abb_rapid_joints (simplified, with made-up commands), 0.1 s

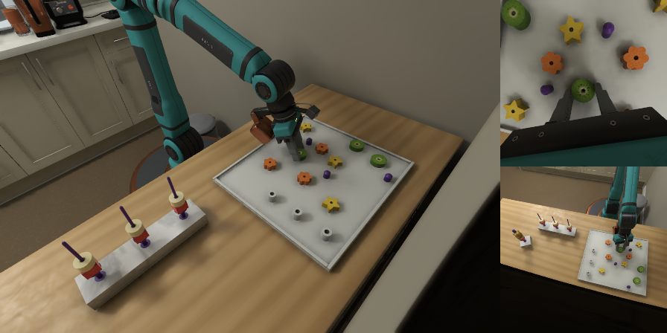R joints -14 -9 122 7 47 160, 591 149 25, 30 17 -94, 50 -87 0, 39. Camera 974 -306 540, -58 42 -70, 63 77 -6
MoveAbsJ [-13.6,-8.7,122.3,7.2,47.3,159.6], v10, fine, tool0;
g_MoveTo 39.3;

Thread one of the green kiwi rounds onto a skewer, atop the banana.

MoveAbsJ [-13.6,-8.9,122.0,7.1,47.8,159.6], v20, fine, tool0;
g_MoveTo 37.7;
